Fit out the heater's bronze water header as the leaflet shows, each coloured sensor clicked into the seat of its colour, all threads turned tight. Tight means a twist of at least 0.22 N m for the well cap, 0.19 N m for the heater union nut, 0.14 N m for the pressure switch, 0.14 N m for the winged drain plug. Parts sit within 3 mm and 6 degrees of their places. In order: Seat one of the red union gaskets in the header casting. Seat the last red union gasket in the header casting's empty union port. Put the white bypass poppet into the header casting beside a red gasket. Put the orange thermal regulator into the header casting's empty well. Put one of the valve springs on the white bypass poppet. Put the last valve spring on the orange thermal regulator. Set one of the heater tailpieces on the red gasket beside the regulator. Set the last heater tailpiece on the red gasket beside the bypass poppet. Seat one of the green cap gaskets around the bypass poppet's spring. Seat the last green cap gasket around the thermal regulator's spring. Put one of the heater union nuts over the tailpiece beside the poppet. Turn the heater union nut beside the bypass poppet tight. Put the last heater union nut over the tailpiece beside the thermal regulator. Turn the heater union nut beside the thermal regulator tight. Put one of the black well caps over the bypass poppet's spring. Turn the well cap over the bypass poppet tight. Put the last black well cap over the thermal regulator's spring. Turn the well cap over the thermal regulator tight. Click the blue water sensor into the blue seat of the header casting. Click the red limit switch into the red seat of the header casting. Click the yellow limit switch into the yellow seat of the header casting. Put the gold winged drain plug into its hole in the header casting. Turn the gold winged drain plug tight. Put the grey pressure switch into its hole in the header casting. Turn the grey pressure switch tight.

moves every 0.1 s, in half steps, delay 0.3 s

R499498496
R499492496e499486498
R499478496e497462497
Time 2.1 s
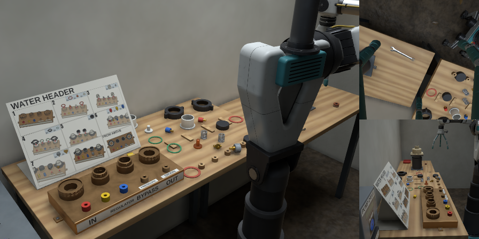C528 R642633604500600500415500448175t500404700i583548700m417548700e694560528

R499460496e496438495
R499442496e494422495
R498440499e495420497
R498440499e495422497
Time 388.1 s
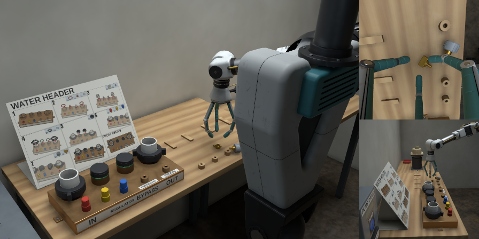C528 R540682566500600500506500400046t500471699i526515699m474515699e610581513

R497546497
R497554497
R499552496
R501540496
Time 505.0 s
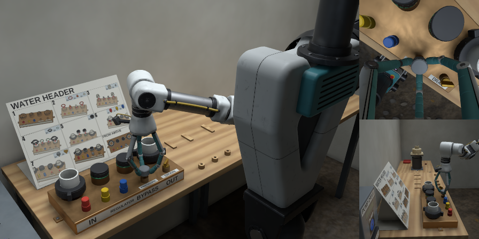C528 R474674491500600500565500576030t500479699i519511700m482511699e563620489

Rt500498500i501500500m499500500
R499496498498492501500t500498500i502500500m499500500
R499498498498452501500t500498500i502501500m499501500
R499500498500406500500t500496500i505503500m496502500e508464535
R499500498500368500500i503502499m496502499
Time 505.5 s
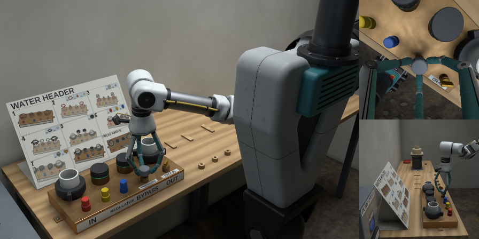C528 R474673491500600500565500576035t500477699i521512700m479512700e563620490

R501500498500352500500t500497500
R501498498500348500500m499500500
R501498498500346500500e508448541
R501498498500346500500
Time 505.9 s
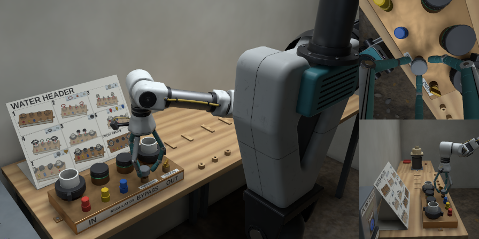C528 R473674491500600500510500600043t500472699i524514699m475515699e564614495

R501498498500344500500
R501498498498344501500
R499498498498344501500
R499498498498346501500e500452527
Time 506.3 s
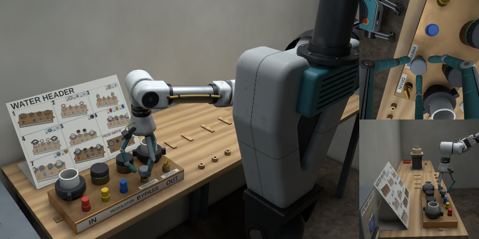C528 R474674492500600500431500572044t500472699i525514699m475514700e564606501

R499498498500346500500
R499498498500346500500
R501498498500344500500
R501498498500344500500
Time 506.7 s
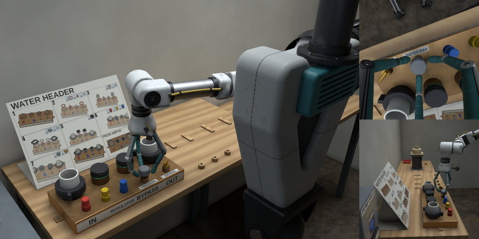C528 R474674491500600500400500494044t500472699i525514699m475514700e564599506

R501496498501344502500
R499496496499344502500e497458518
R499498496500346500500
R499498498500346500500
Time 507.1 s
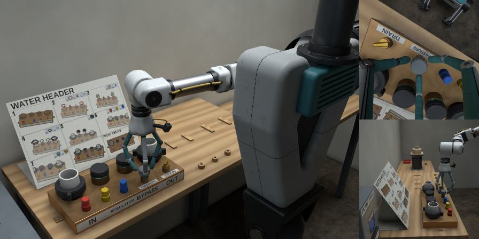C528 R474674492500600500440500420044t500472699i525514699m475514700e563593508

R499498496500344500500
R499496498500344500500
R501496498500344500500
R499496498501344502500
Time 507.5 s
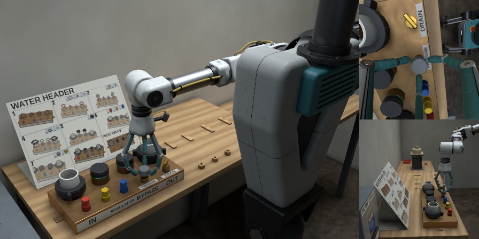C528 R474674492500600500522500403044t500472699i525514699m475514700e562586511

R501498496501352502500e495466510
R501498496500394500500
R499498496500440500500
hold
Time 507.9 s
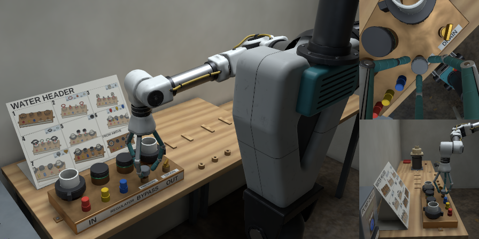C528 R474674492500600500583500445044t500472699i525514699m475514700e561583512

hold
R501498498
hold
Rt500504501i497498501m505497500
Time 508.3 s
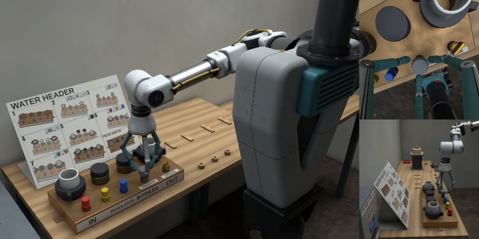C528 R473674491500600500598500478044t500472699i525514699m475514700e560579513

hold
Rt500505500i496498500m505497500
Rt500506500i495497500m505497500
Rt500506500i495497500m505497500
Rt500501499i498499499m502499499
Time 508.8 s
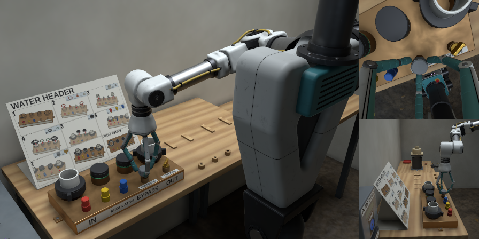C528 R474674491500600500598500478035t500476700i522513700m480512700e560579513

Rt500507497i491495496m510495496
Rt500513495i483490493m517490493
Rt500517495i478487492m522487492
hold
R501496498500526500500t500516495m521488492
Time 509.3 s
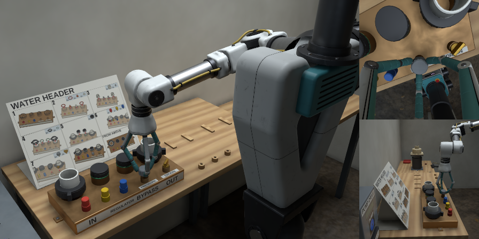C528 R474674491500600500598500478030t500479699i519512699m481511699e560579513

R501498498500572500500
R503498497500614500500
R503498497500640500500
R503498497502650499500
R501498498500654500500
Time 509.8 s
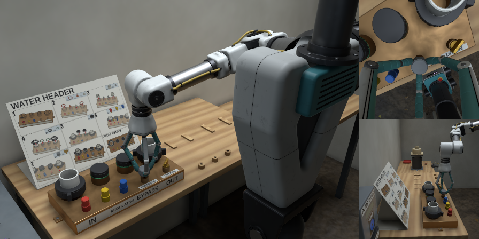C528 R474674491500600499594500466030t500479699i519511699m482511699e561580512

R501498498500654500500e508530491
R501496498500654500500
R501498496500654500500
R501498496500654500500
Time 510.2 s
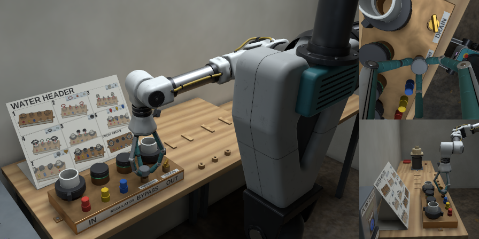C528 R474674492499600500531500405030t500479699i519511699m482510699e563587511

R501498496500654500500
R501498496499654498500
R501498496499654498500
R501498496499656498500e503536482
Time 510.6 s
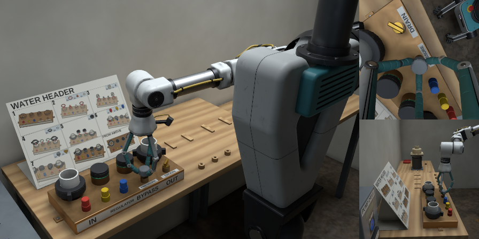C528 R474674492499600500448500414030t500479699i519511699m482510699e564593509

R501498496502656499500
R501498496502654499500
R501496496502654499500
R499498496500654500500
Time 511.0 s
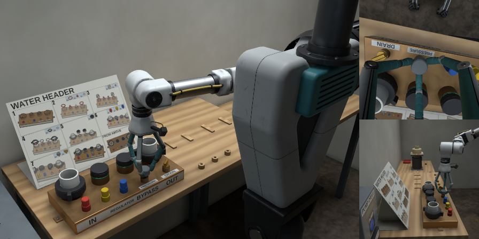C528 R474674492500600500404500473030t500479699i519511699m482510699e564598506

R499498496500654500500
R499498496500654500500e501544468
R499496496502654499500
R499496496502656499500
